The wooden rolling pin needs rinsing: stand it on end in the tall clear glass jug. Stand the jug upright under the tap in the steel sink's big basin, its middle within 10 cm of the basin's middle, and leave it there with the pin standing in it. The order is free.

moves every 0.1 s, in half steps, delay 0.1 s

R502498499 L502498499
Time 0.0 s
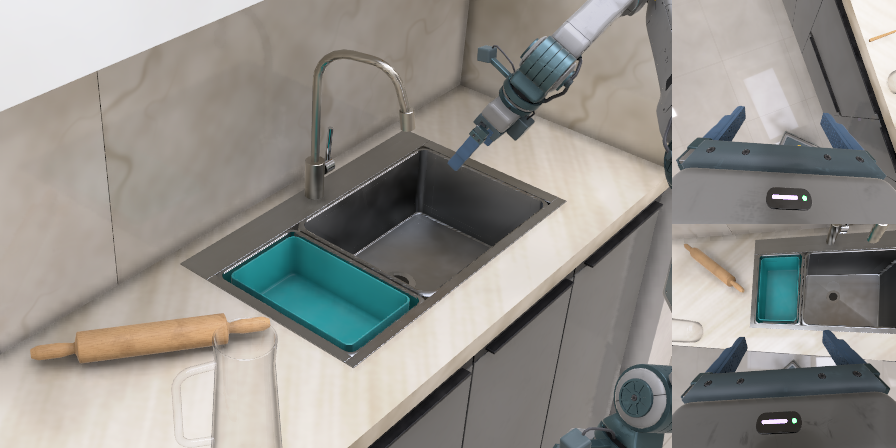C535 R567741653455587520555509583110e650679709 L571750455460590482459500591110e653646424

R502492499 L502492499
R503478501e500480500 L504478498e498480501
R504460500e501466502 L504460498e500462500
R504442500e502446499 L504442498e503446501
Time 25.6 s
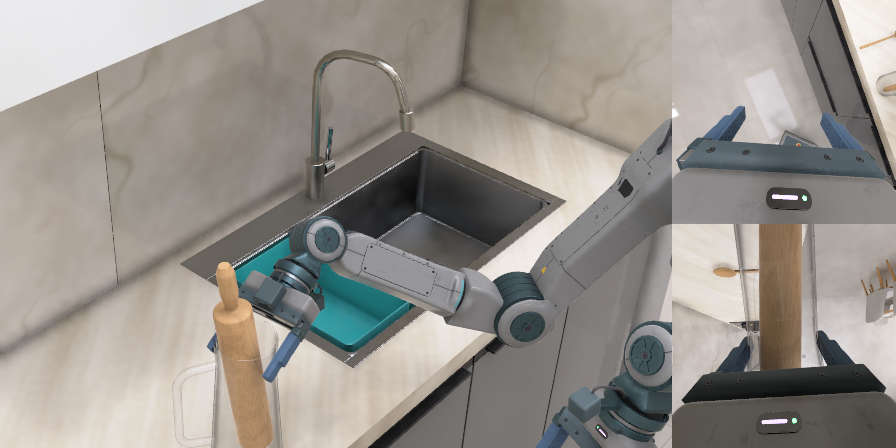C535 R476770551450550429582500442091e586780599 L571735455460590482459500591110e653630424

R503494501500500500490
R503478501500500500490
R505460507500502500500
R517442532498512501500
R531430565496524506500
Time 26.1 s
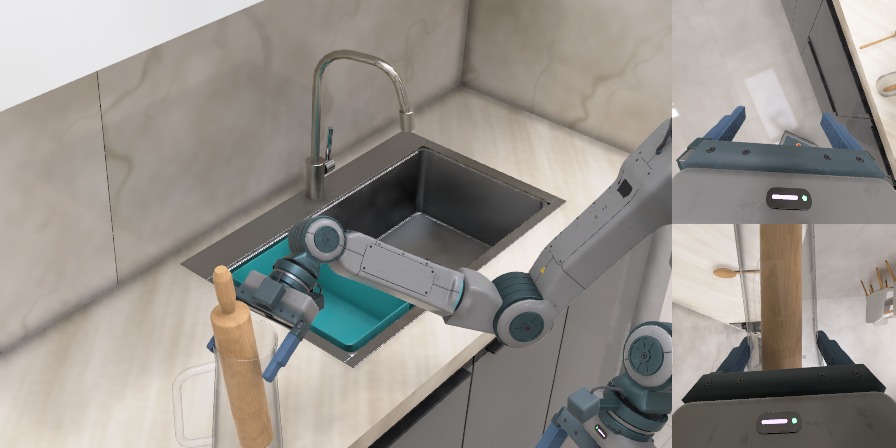C535 R476770551450551430582499442091e586780598 L571736455460590482459500591110e653631424

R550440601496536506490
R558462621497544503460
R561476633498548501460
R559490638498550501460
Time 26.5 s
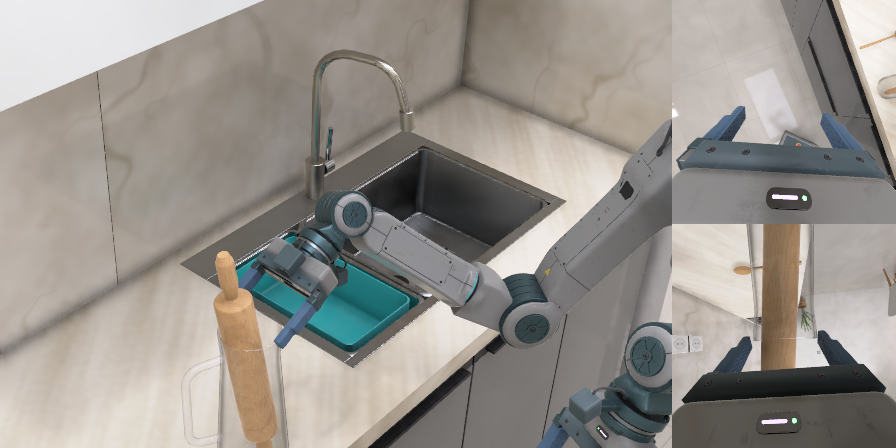C535 R482760563438548438571500430096e590784603 L571735454460590482459500591110e653630424

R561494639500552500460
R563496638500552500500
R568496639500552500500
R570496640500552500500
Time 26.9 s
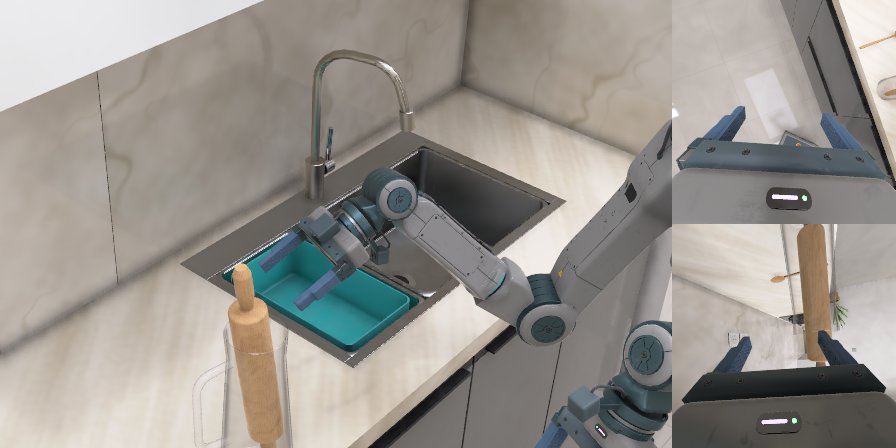C535 R491758584424548457550500413097e600792613 L571735455460590482459500591110e653630424

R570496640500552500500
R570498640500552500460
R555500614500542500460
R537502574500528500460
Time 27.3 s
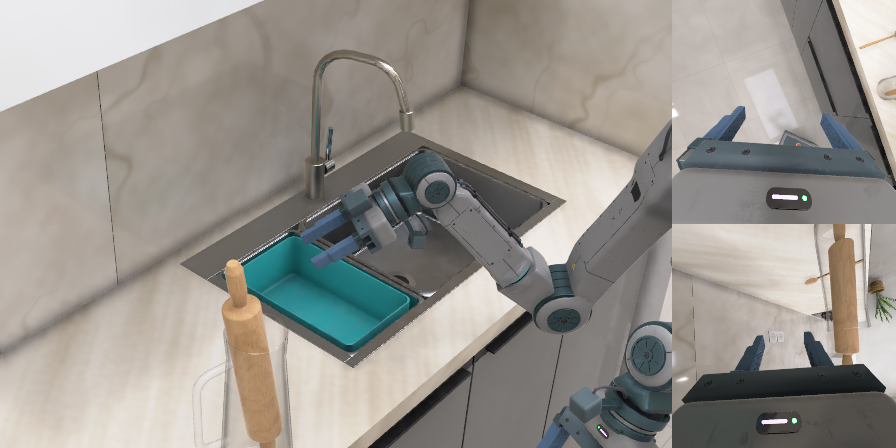C535 R502758605415548479524500403057e610797627 L571735455460590482459500591110e653631424

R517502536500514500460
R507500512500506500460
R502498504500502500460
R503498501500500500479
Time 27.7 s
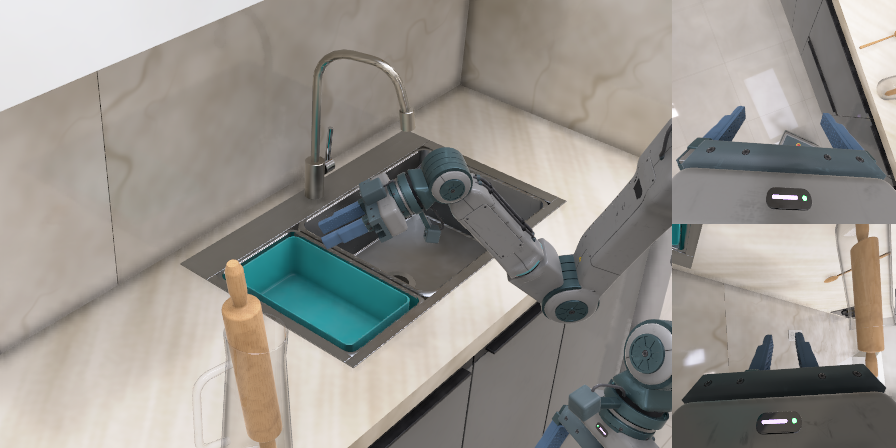C535 R506758614413548489512500401021e615797634 L571735455460590482459500591110e653630425

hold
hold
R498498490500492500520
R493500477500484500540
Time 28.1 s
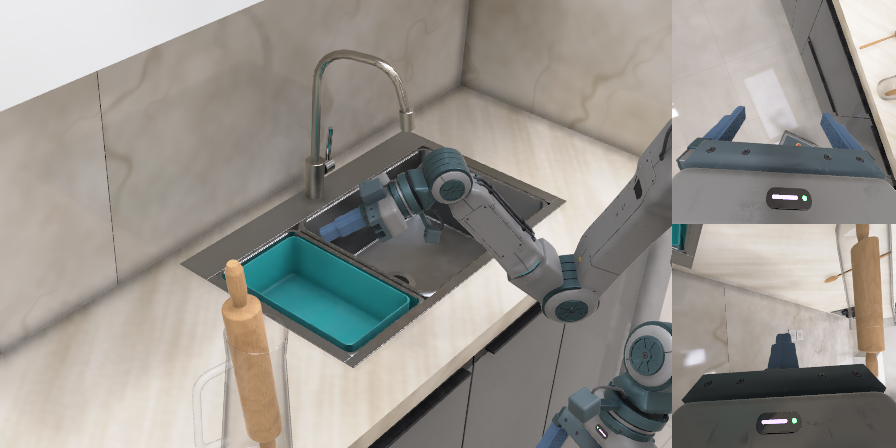C535 R506758614413548489512500401000e615797634 L571735455460590482459500591110e653630424

R485500459499472503500
R482502447499464503540
R481500437497458503540
R479502433497456503540
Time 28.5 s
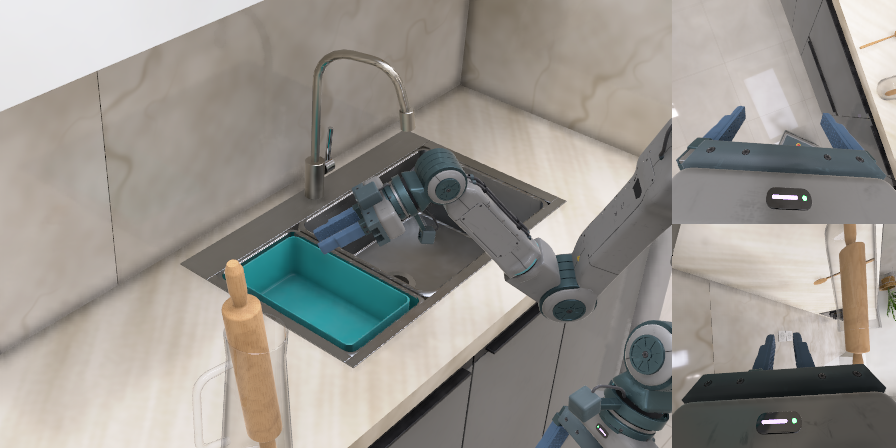C535 R504758609414547479524500403036e613797634 L571735455460590482459500591110e653630424

R480502430497454503527
R479502428498452505527
R479502428498452505500
R480502430496452506509
